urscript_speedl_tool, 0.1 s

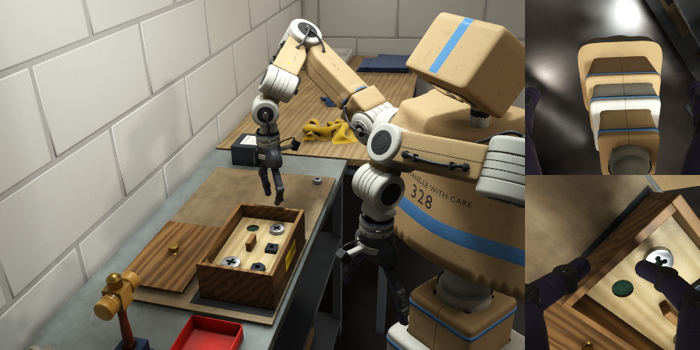R -15 672 1202, 2 100 -1, 40 -2 -92, 40, tips 0 -28 146, 0 28 147. L 169 667 786, 0 100 0, -56 0 83, 126, tips 0 75 146, 0 -74 147. Camera 815, -3 45 89, 100 6 0

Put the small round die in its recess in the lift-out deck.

speedl(in_tool([0.094, -0.202, 0.023, -0.05, 0.06, 0.28]), a=5) # right
rq_move(173) # right
set_thumb([0.000, 0.000, 0.000]) # right
set_index([0.000, 0.000, 0.000]) # right
speedl(in_tool([0.000, 0.000, 0.000, 0.00, 0.00, 0.00]), a=5) # left
rq_move(0) # left
set_thumb([0.000, 0.000, 0.000]) # left
set_index([0.000, 0.000, 0.000]) # left
